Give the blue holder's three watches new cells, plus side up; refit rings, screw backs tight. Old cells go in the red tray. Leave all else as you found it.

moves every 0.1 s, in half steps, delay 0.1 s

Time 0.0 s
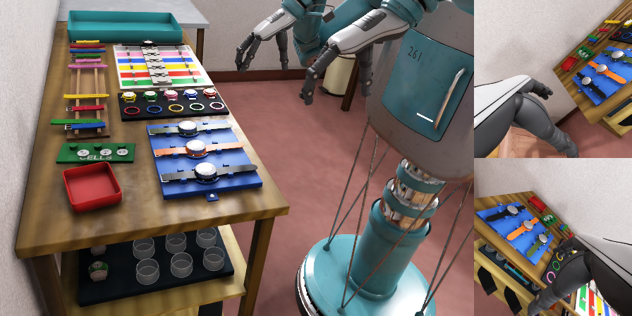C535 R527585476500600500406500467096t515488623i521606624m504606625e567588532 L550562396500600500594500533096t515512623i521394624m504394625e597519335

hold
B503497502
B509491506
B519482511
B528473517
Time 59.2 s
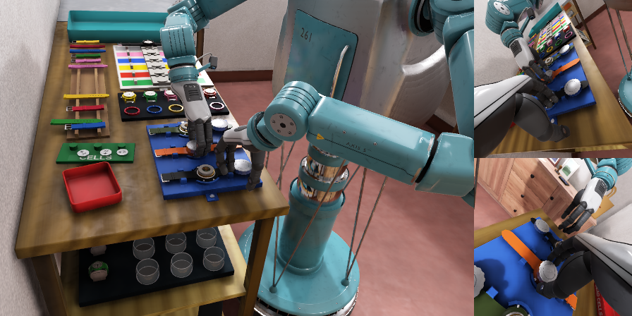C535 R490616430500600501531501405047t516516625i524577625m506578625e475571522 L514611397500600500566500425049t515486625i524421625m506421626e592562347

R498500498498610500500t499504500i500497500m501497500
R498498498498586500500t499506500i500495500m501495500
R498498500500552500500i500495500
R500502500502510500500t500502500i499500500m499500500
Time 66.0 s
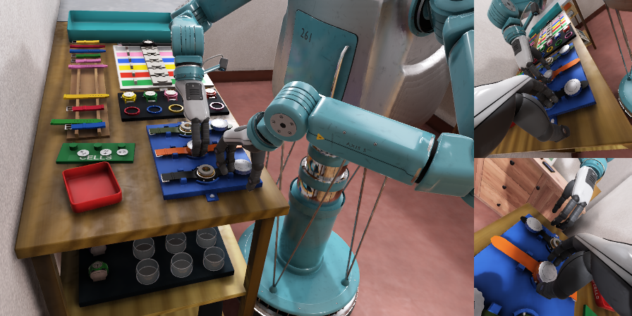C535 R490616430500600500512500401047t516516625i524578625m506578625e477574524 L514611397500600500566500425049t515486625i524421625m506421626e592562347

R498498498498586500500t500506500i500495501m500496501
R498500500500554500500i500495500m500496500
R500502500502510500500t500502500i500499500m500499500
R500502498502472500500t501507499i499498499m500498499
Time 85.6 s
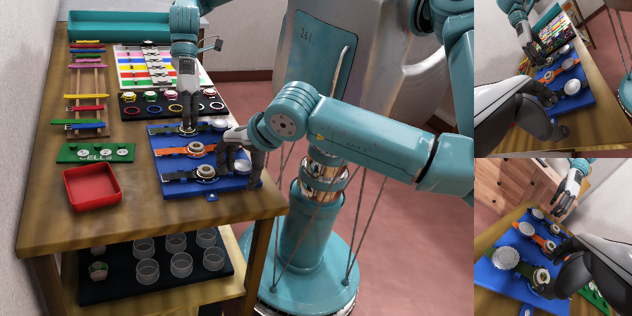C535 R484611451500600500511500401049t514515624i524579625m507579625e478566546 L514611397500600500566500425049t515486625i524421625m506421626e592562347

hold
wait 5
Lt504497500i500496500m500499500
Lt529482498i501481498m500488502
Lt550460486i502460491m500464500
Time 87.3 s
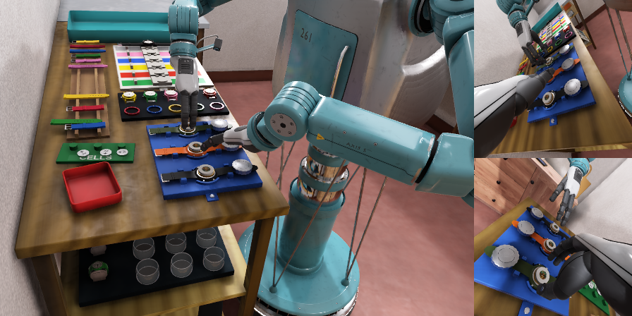C535 R483611451500600500511500401049t514515624i524579625m507579625e478566546 L514611397500600500566500425024t560401580i527363604m504362615e592562347

Lt474518512m501582445
Lt481510505i501513507m501535447
Lt490503499i500508503
Lt498503501m500500493
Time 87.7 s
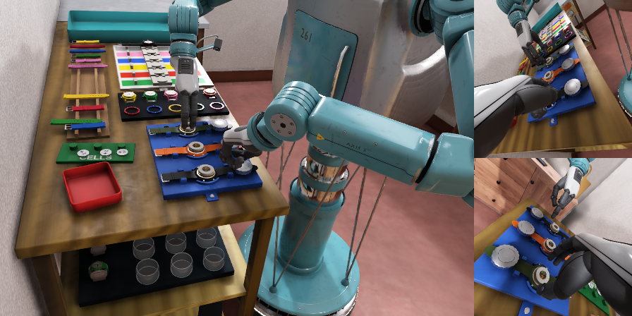C535 R483611451500600500511500401049t514515624i524579625m507579625e478566546 L514611397500600500566500425000t534419594i529387620m505460571e592562347

Lt500503502m500499495
Rt501499500i500502500m500499500 Lt500503501m500499496
Rt501493501i498508502m499491497
Rt500484501i495518501m498474480
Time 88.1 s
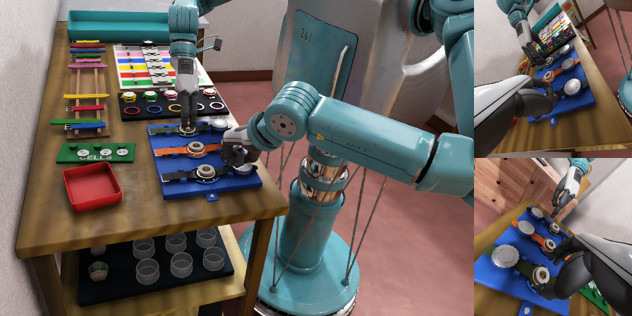C535 R483611451500600500511500401050t515514625i524580625m507578625e478566546 L514611397500600500566500425000t533421595i529390621m505460564e592562347

Rt500478499i495522499m499468462
Rt500480498i494517497m501477458
Ri495509497m501491471
hold
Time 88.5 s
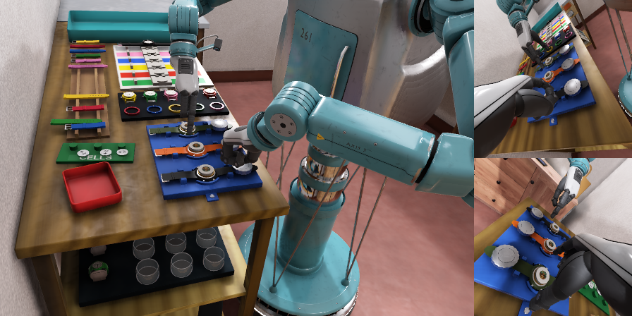C535 R483611451500600500511500401068t515491624i517604625m506544583e478566546 L514611397500600500566500425000t533421594i529390621m505460564e592562347

Rm500500495
hold
Rt500511502i500494501 L497500510
Rt500516501i500489500 L491500525
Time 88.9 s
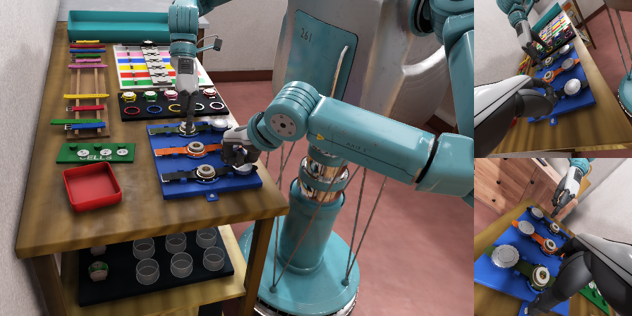C535 R483611451500600500511500401070t515488623i515602625m506544575e478566546 L514611397500600500566500425000t533422594i529390621m505460564e592562347

Rt500516497i500490500 L483500550
Rt500512492i500494498 L474500575
R500502500t501512484i500493490 L468500593
Rt501509486i501489482 L465500600e424528539
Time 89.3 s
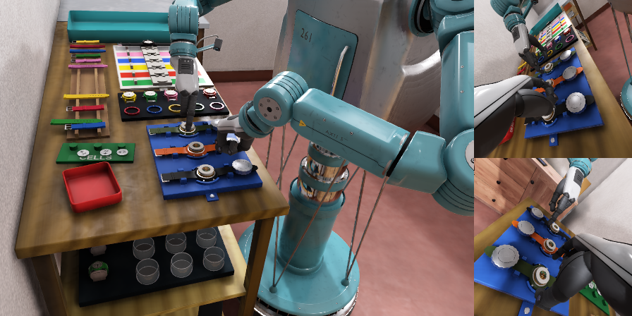C535 R483611451500600500511500401043t515508619i515589625m506544575e478566546 L509611409500600500566500425000t533422594i529390621m505460564e586566350

Rt501511490i501490484 L466500605
R500502500t500504496i501491491 L466500605
Rt500503499i500497498 L468504593
R502502500t500503500i500496500 L474508573
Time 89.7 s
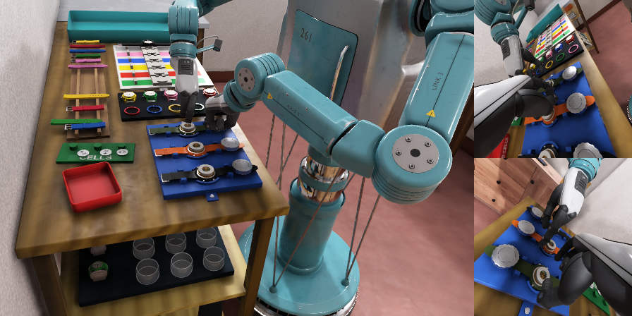C535 R483612451500600500511500401026t517519607i516575608m506544575e478566546 L502611431500600500566500425000t533422594i529390621m505460564e569572360

R502502500i500499499m500500499 L484518548
R500504498t500501500i500498500 L493530523
L499534506
R500504500t500502499i501496499m500500498 L502528498
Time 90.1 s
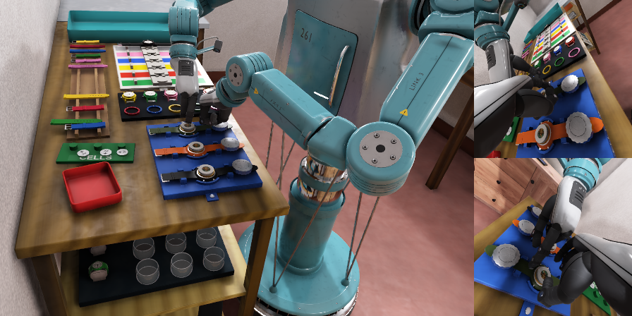C535 R483612451500600500511500401022t517521607i517573607m506544574e478566546 L499616439500600500566500425000t533422594i529390621m505460564e563576368

R500504500t500498500i500499500m500500501 L503520496
R500504500t500501500i500501500 L503518496
R500504500 L503520496i500501501
R500506500t500501500 L503518496496498497500
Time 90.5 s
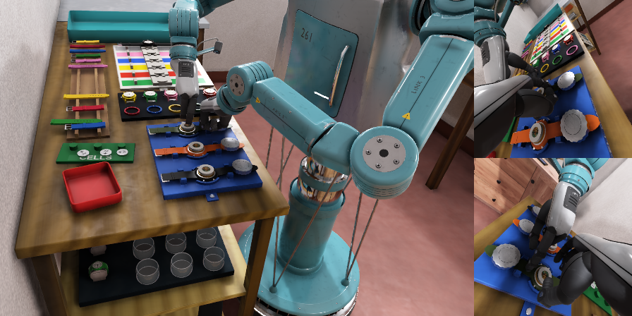C535 R484613451500600500511500401021t516522606i517572607m506544575e478567546 L500619439498600502566503425000t533422594i529388620m505460564e565578368

R498506500
R498506500 Li499504502
Li499505502
hold
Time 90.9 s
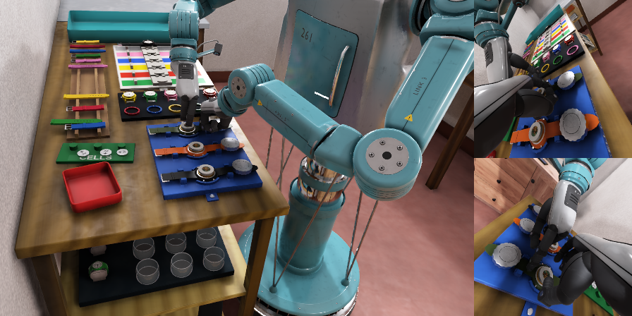C535 R484614451500600500511500401021t516522606i517572607m506544575e478567546 L500619439497600503566504425000t533422594i529388620m505460564e566578368

Li499506502
hold
Li499506503
hold
Li498507503
R498502500
R496502499
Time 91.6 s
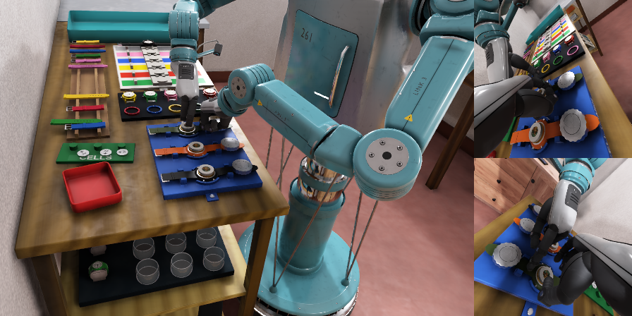C535 R484614451500600500511500401021t516522606i517572607m506544575e478567546 L500619439497600503566504425000t533422594i529389621m505460564e566578368

hold
R498500500 Li499506502
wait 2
R498506500 Li499507502
R498512500 Li498508502
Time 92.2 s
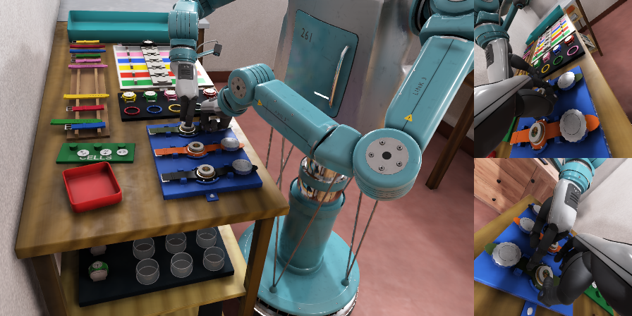C535 R483615451500600500511500401021t516522606i517572607m506544575e478567546 L500619439497600503566504425000t533422594i529388621m505460564e566578368

R498520500
R500522500
R500518500 Li498509503
R498510500
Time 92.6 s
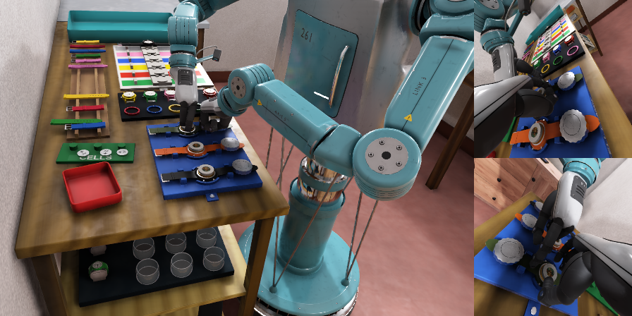C535 R483618451500600500511500401021t516522606i517572607m506544575e479569546 L500619439497600503566504425000t533422594i529389620m505460564e566578368

hold
R500502500
Rt500503500i500498500 Li499510504
Rt501505500i501495500
hold
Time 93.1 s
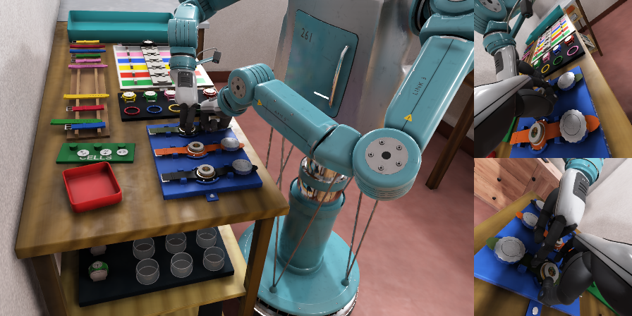C535 R483619451500600500511500401021t516522606i517572607m506544575e479569546 L500619439497600503566504425000t533422594i529389620m505460564e566578368

Rt501500500i500495500 Li498510504
Rt500498499i499500500
Rt500501499i500499499m500500498 Li498510503
Rt500505498i501496498m500500497 Li498509503
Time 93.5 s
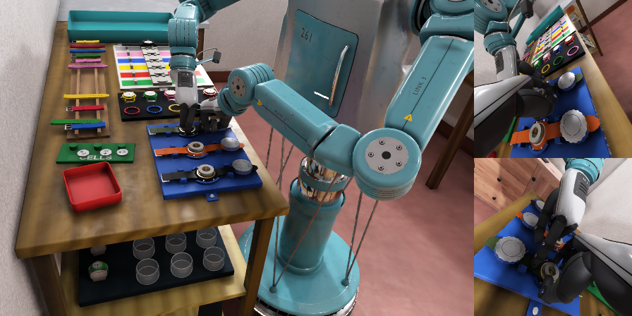C535 R483619451500600500511500401016t517524606i517567607m506544575e479569546 L500618439497600503566504425000t533422594i529390622m505460564e566578368

Rt500506499i501494498m500500497
Rm500500497 Li499510503
Rm500500497
R498500500m500500497
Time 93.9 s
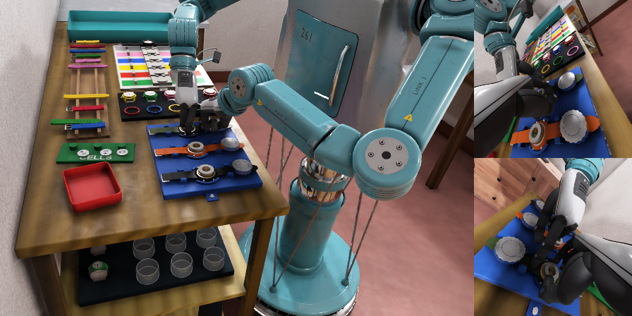C535 R483619451500600500511500401015t517525606i517567607m506544571e479569546 L500618439497600503566504425000t533422594i529390621m505460564e566578368

R498488500m500500497
R494476497m501500497 Li498510503
R477476491500494500500
R456482484500486500500m500500497
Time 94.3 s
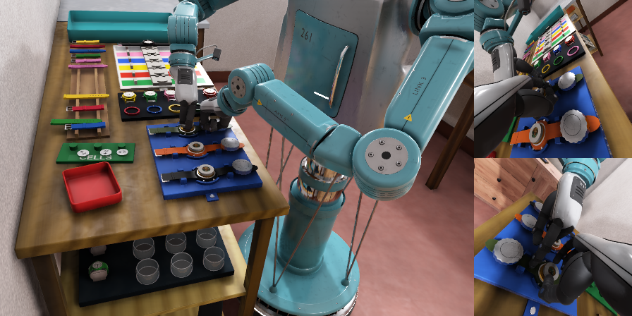C535 R483616450500600500511500401015t517525607i517567607m506544567e479568546 L499618439497600503566504425000t533422594i529390621m505460564e566578368

R434492477500480500500
R425498474500478500500e477484461
R440506480498484500500m500501498
R463512487498490500500 L503516494i498511503
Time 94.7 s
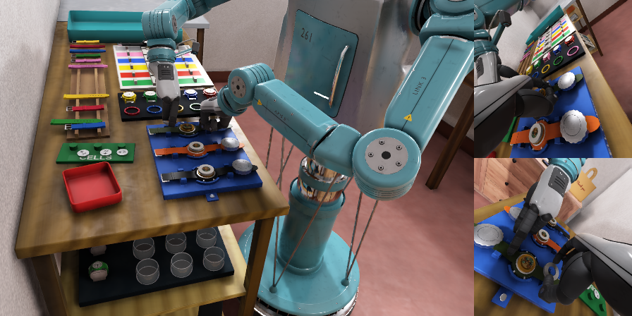C535 R469614446500600500525500403015t517525607i517567607m506544564e474565538 L499618439497600503566504425000t533422594i529390621m505460564e566578368

R485510494 Li498511503
R494504497
hold
hold
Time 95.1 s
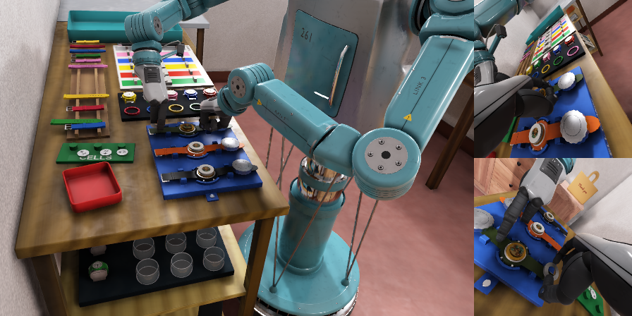C535 R466616445500600499528499404016t517525607i517567607m506545563e474565536 L499618440497600503566504425000t533422594i529390621m505460564e566578368

hold
R500506500
R500510502
R500514502
R498516500
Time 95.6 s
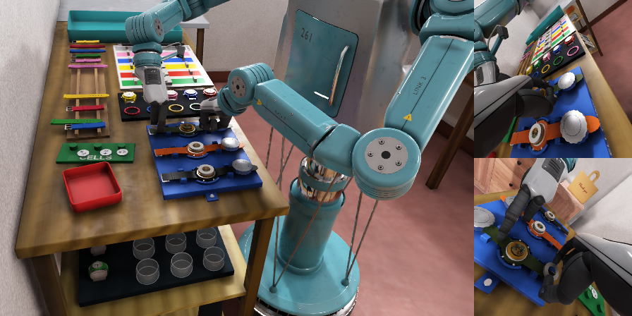C535 R466617445500600499528499404016t517525607i517567607m506545563e474566537 L499618440497600503566504425000t533422594i529390621m505460564e566578368

R500514500
R500510500t500504498i500496499
R500506500t500501500i500499500 Li499511504
Rt500499500i500501500
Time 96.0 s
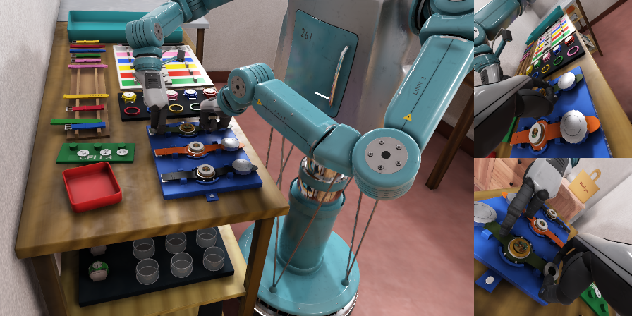C535 R466619445500600499528499404016t517525607i517567608m506545563e474566537 L499618440497600503566504425000t533422594i529390621m505460564e566578368

Rt500498500
Rt500497500i500502500
Rt500497500i500504500m500499502
Rm500499506
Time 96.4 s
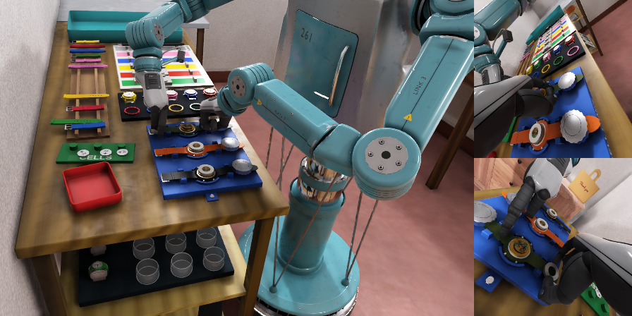C535 R466619445500600499528499404019t517523607i517569608m506545563e475566536 L499618439497600503566504425000t533422594i529390622m505460564e566578368

Li498511503
R498498500m500500506
R498486500m500500506
R502474500t500503499i500497500m500500505
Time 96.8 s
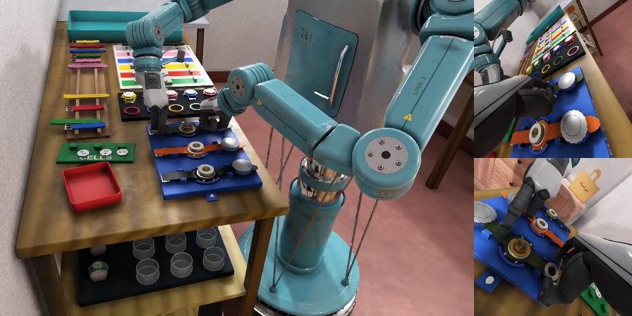C535 R466619445500600499528499404021t517522607i517572608m506544570e475566536 L499618440497600503566504425000t533422594i529390621m505460564e566578368

R517474506502504500500t500502499i500499500
R537482513502510500500t500504499i500497499m500500499
R558494520500518500500t500503500i500497500m500500501
R570500523500522500500t500501500i500498500m500499500
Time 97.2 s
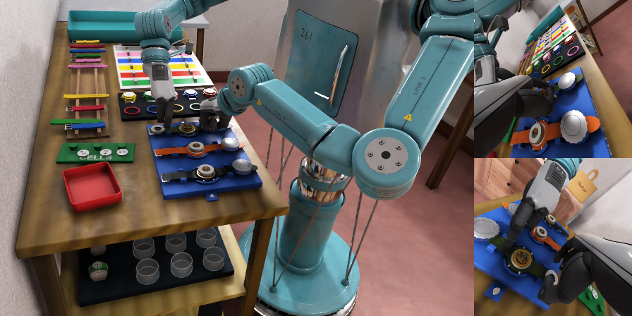C535 R472614447499600500523500403017t517525606i517569607m506544573e474565539 L499618440497600503566504425000t533422594i529390621m505460564e566578368

R560500520500518498500m500500501
R541500511500512498500i500499500
R520502505t500502499i500497499m500500499
R508502501500502500500t500500501i500499500m500500501
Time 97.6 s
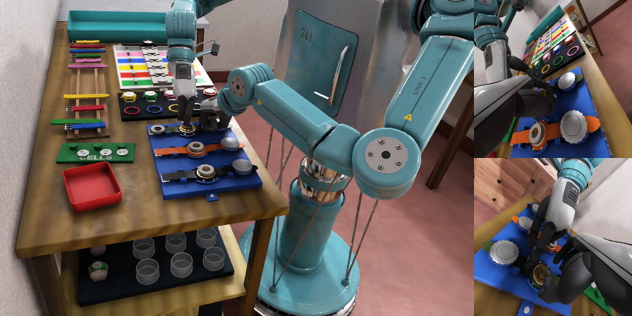C535 R483614450500600500512500401015t517525606i517567607m506544574e478566545 L499618440497600503566504425000t533422594i529390621m505460564e566578368

Rt500502500i500498500m500500499
R498500500t500500501i500501501m500500501
hold
R498504500
R498510502
R498516502
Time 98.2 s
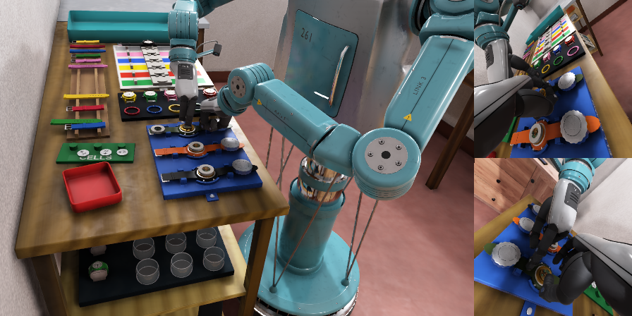C535 R483614450500600500511500401014t517526607i517567608m506543574e478566546 L499618440497600503566504425000t533422594i529390621m505460564e566578368

R498520502
R500520500
R500514498
R500508498t500501499i500499499
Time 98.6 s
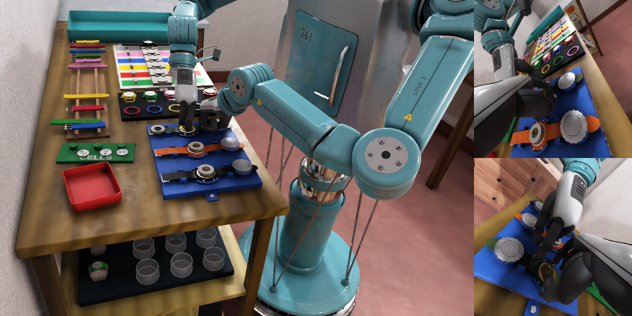C535 R483618451500600500511500401014t517526607i517567608m506543574e479568546 L499618440497600503566504425000t533422594i529390621m505460564e566578368

R498508500t501505498i501495498m500500498
R498508500t500501500i500499500m500500499 Li498511503
Rt500505499i500495499m500500498
Rt501508498i501493498m500500497
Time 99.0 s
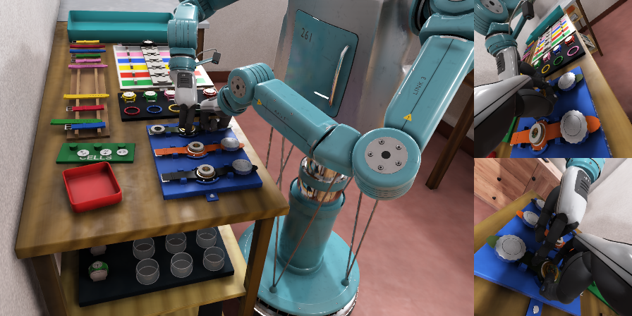C535 R483620451500600500511500401010t517529606i518564607m506543573e479568546 L499618440497600503566504425000t533422594i529390621m505460564e566578368

R500500500t501507497i501494497m500500497
Rt501512495i502490495m500500497
R500500500502500500500t501513494i502488494m500500497
R500498498510500501500t502515493i503486493m500500497
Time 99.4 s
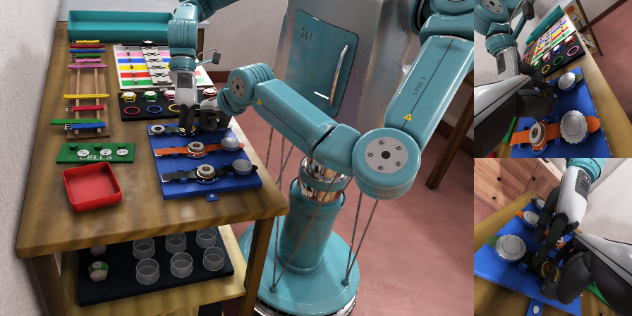C535 R483620451500600500511500401009t517529606i518564607m506543570e479568546 L499618440497600503566504425000t533422594i529390621m505460564e566578368

R501498496518500502500m500500497
R501496496524500503500m500500497
R500496498522500503500m500500497
R500496498514500500500
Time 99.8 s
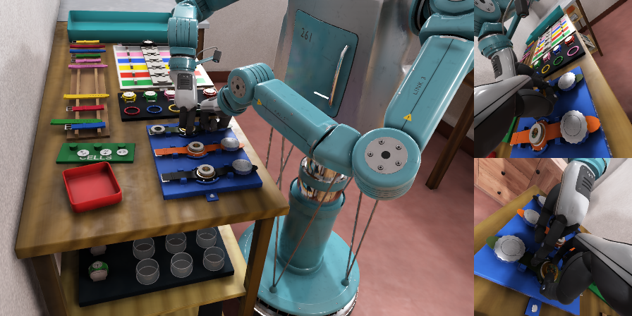C535 R483619451498599511511511401009t518530607i519563607m506544566e477568541 L499618440497600503566504425000t533422594i529390621m505460564e566578368

R500496500t501514493i501488494m500501498
R498494500500500500500t500506499i500496500
R498492500496500499500t499492505i498506506m500500510
R498494500t499493503i499504504
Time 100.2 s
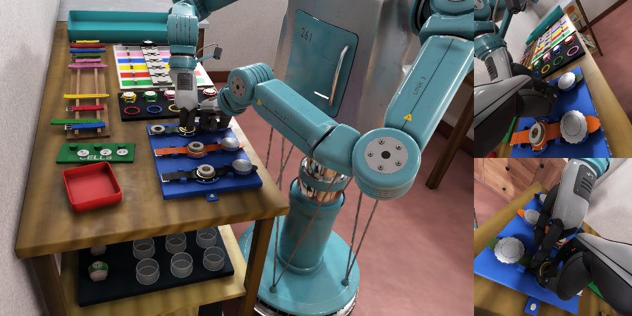C535 R483618451498599517511517402000t519541602i520553603m506544563e476568538 L499618440497600503566504425000t533422594i529390621m505460564e566578368

Rt499495502i499505503m500500508
Rt499499501
Rt500500501m500500501 L500500500500500500500
Li499511504
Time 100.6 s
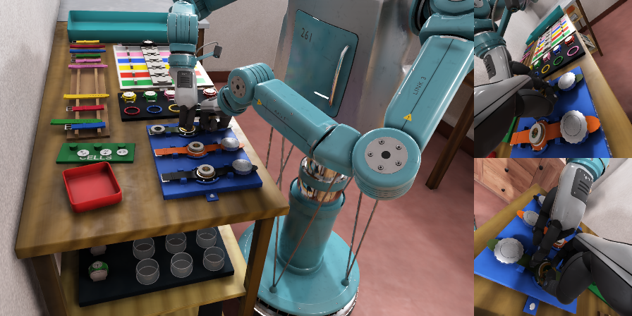C535 R483617451499599515511516402000t518535606i519558607m506544573e476568538 L499618440497600503566504425000t533422594i529390621m505460564e566578368

hold
L500504498i500506502
Li500503501
R500500500 Li500502500
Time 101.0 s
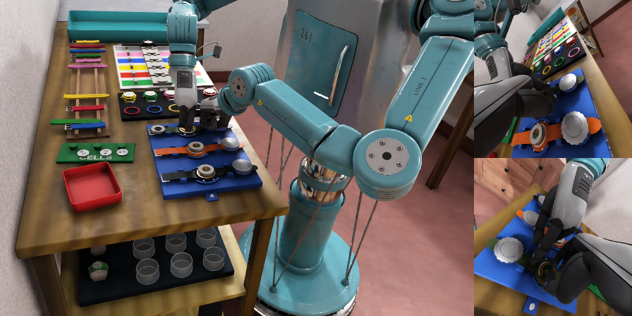C535 R483617451499599515511516402001t518535606i519558607m506543574e476568538 L499618440496600504566506425000t533422594i528397624m505460564e566578368

R500498500494500499500 L503512496495500495500i500501500
R500494502490500499500 L503516494493500493500i500501500
R500490502484500498500 L505520493491500491500
R500488502482500498500 L505522493489500491500i499501500
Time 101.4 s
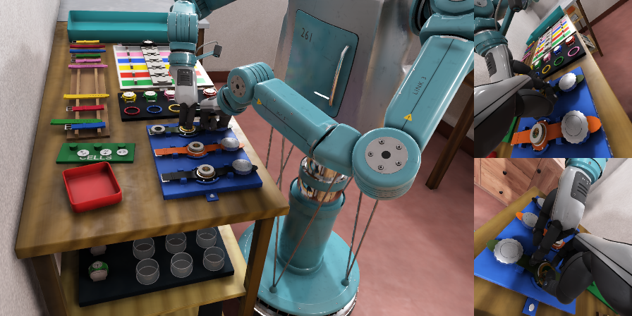C535 R483616451499599511511511401001t518535606i519558607m506543574e476567540 L499618439498600503566504425000t533422594i529393622m505460564e565578368

R500490502484500498500 Li499501501
R498494500488500498500t500496500i499504500
Rt500491500i499509500
R498500500i499508500
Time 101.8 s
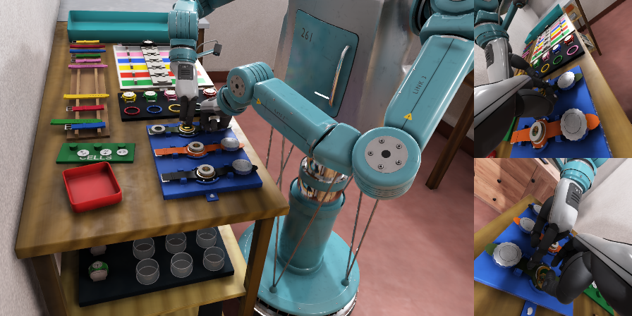C535 R483614450500600500511500401004t518533606i518561607m506544574e478567546 L500618439498600502566503425000t533422594i529389621m505460564e565578368

Li499504501
hold
hold
Li499505502
Li499506502
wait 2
R508504503
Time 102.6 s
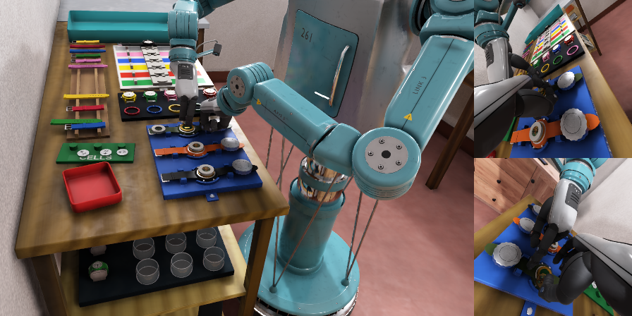C535 R483614451500600500511500401014t518526606i517567608m506544574e478567546 L500618439498600502566503425000t533422594i529389621m505460564e565578368

R513508506
R511512506 Li499506503
R504514503 Li499507503
R500516500
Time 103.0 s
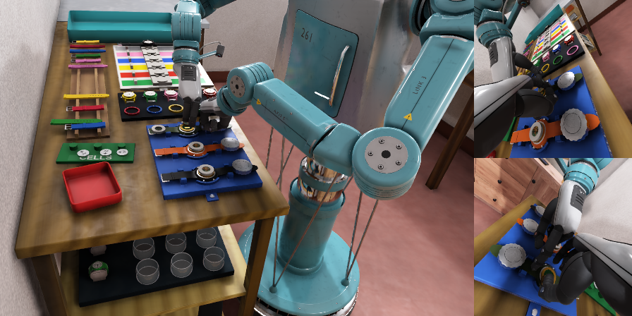C535 R485615451500600500511500401014t518526606i517567608m506544574e479567547 L500618439498600502566503425000t533422594i529389621m505460564e565578368

R498516500
R498512500
R498510500t500503500i500498500
R498510500t500502499 Li499507502
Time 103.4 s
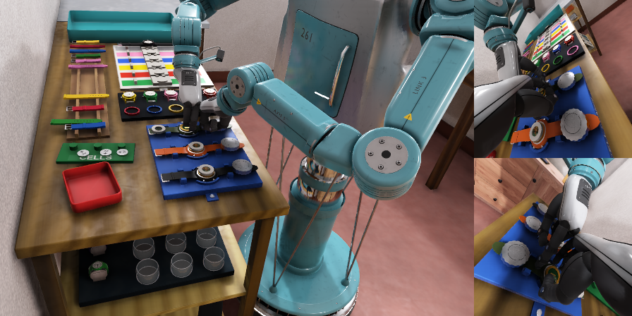C535 R485618451500600500511500401014t518526606i517567608m506544574e480568547 L500618439498600502566503425000t533422594i529390621m505460564e565578368

R498510500t500506498i501494498m500500498
R500508502500502500500t501510497i502490496m500500497
Rt501511497i502490495m500500497 L503520496
R498504500500500500500t501508499i501494498m500500497 Li499507503
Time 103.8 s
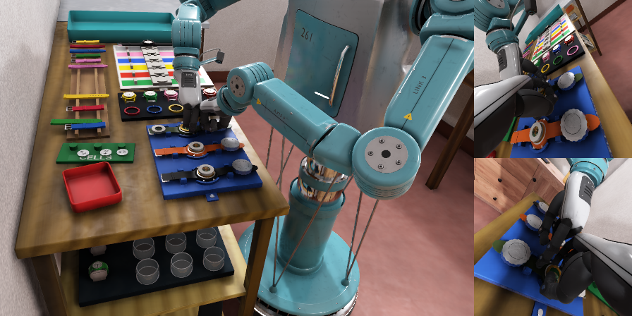C535 R485619451500600500511500401005t518532604i518561606m507544572e480569547 L500618439498600502566503425000t533422594i529390621m505460564e565578368

Rt499492503i498507504m500500502
R498502500t499488506m500500502
Rt499493505i499502503m500500504 Li499508502
Rt500497502i500498500
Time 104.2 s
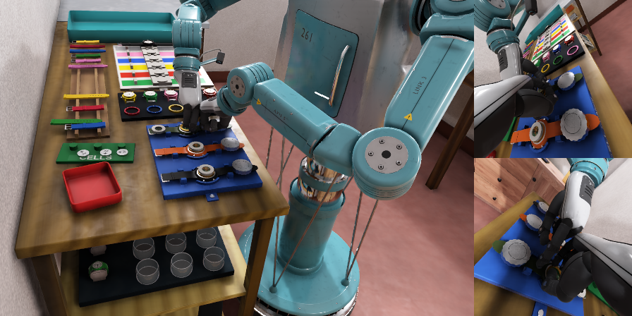C535 R485619451500600500511500401006t517532605i518563608m507543572e480569547 L500618439498600502566503425000t533422594i529389621m505460564e565578368

Rt500503499i501493497m500500499
Rt501509497i502490495m500500497 Li499508503
Rt501512496i502488494m500500497
Rm500500497
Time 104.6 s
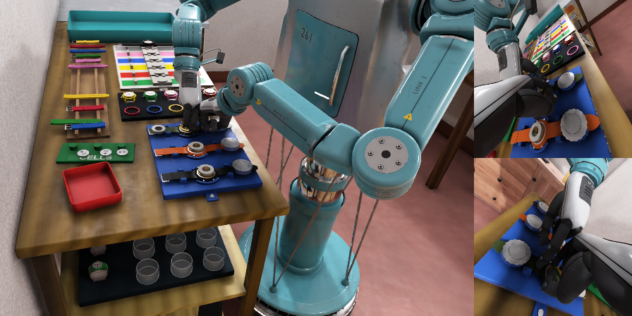C535 R485619451500600500511500401000t518536603i519556605m507543572e480569547 L500618439498600503566503425000t533422594i529390621m505460564e565578368

Rt500495503i499507505m500500502
R498500500510500501500
R498498498520500503500t500494504 Li499509503
R499498496524500503500t499495504i499503501m499500502
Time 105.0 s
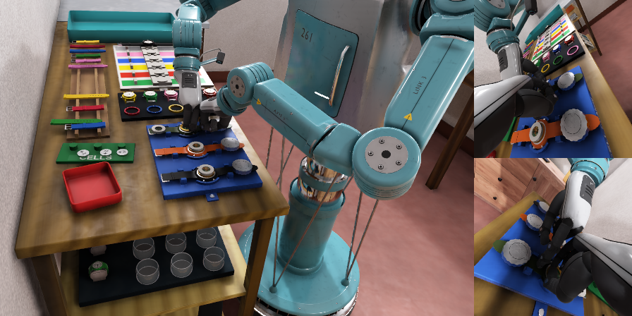C535 R485619451500600503511503401000t518538604i519557607m507543572e480569546 L500618439498600502566503425000t533422594i529390621m505460564e565578368

R501498496522500503500t499496503
R500498498514500502500m500500501
R500496498t500497502
R502494498
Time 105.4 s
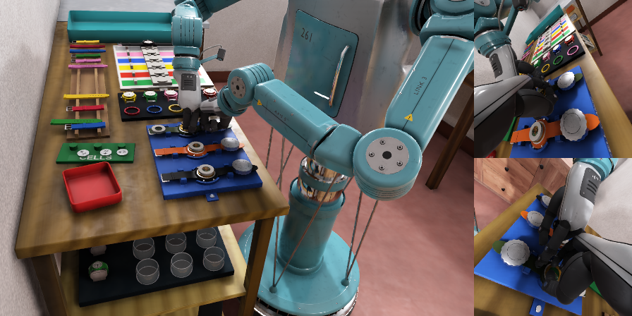C535 R485619452498599516510516402003t517534607i518559608m506543574e477569539 L500618439498600503566504425000t533422594i529389621m505460564e566578368

R502490498496500499500t500501500
R500484500492500499500t500502499i500499500
R500482498488498500500
R494490487490496503500 Li498510503
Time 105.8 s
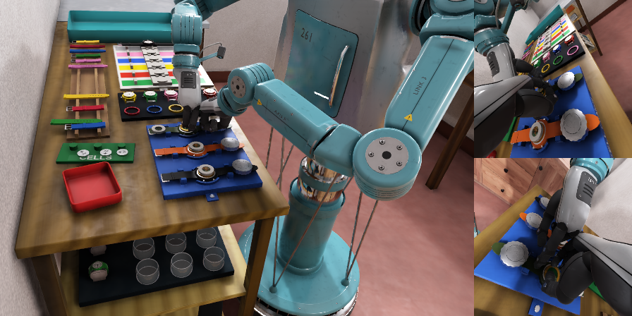C535 R485616451499599513510513401003t517534607i518559608m506543574e477568541 L500618439498600503566503425000t533422594i529390621m505460564e565578368

R481498473494494503500t500501499
R466498451495490505500
R456498436493486509500 Li499509503
R451500425493482509500
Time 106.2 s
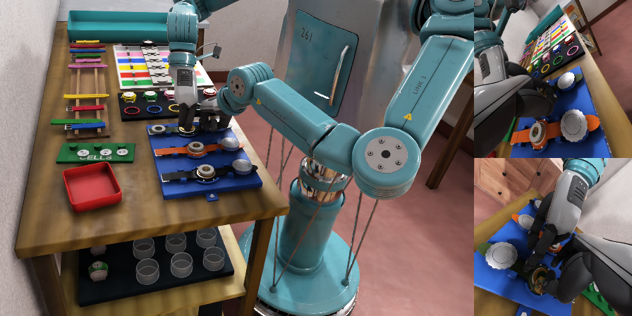C535 R480615444495600508516508402001t517535606i518559608m506543574e475569533 L500618439498600503566503425000t533422594i528390621m505460564e565578368

R448500421492482511500
R446498416491482511500
R446498416491482511500
R446498416491482511500
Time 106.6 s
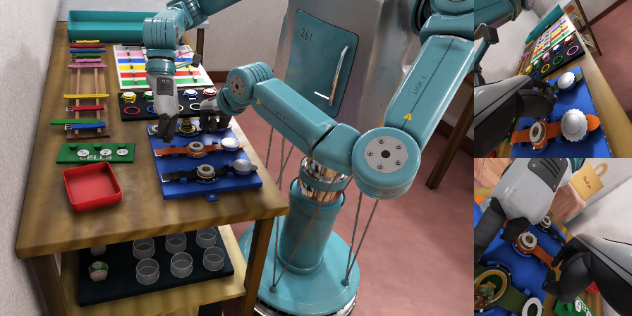C535 R469615427487599501528505404001t517535606i518559608m506543574e473568518 L500618439498600503566503425000t533422594i529390621m505460564e565578368

R446498418491482511500
R446500418491482511500
R446500418492482511500
R448500423492482511500
